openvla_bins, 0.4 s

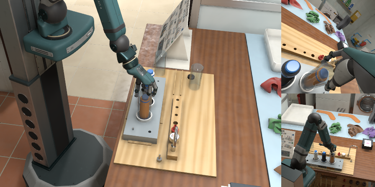R 16 2 1384, -3 75 66, 83 39 -41, 21, tips -6 23 124, 37 75 126, 6 45 69. Base. Camera 1096, 3 -75 -66

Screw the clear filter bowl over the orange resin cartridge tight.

128 128 128 128 128 128 34 133 127 126 123 130 128 128 128 128 128 128 128
